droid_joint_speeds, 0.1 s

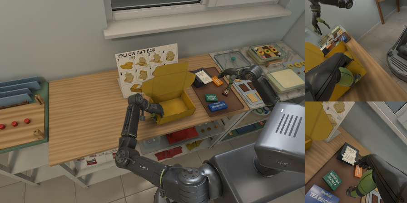R joints 44 47 -25 104 46 -85 24, 549 -309 174, 4 0 -100, 100 5 4, 77, tips 15 1 124, 21 93 126, 4 93 125, -12 94 122, -27 91 108. L joints 46 35 -41 79 95 -88 -68, 470 156 55, -9 -12 -99, 13 98 -13, 3, tips 15 -39 124, 22 -59 126, 3 -55 125, -13 -53 121, -27 -52 109. Torso joints 392. Base. Camera 3 412 980, 53 -24 -82, -31 -95 7

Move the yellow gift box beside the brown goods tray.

[0.00, 0.00, 0.00, -0.01, 0.00, 0.00, 0.00, 0.19, 0.000, 0.000, 0.000, 0.000, 0.000, 0.000, 0.000, 0.000, 0.000, 0.000, 0.000, 0.000, 0.000, 0.000, 0.000, 0.00, 0.00, 0.00, -0.01, 0.00, 0.00, 0.00, 1.00, 0.000, 0.000, 0.000, 0.000, 0.000, 0.000, 0.000, 0.000, 0.000, 0.000, 0.000, 0.000, 0.000, 0.000, 0.000, 0.000, 0.013, -0.140, 0.00]
